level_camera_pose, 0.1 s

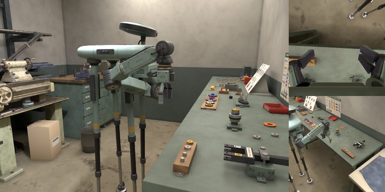R 93 226 985, 0 100 0, 31 0 95, 120. Base. Camera 1241, 0 20 98, 100 0 0
R523557496500600500531500595120 B500500500

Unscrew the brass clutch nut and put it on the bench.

R523556496 B525534494
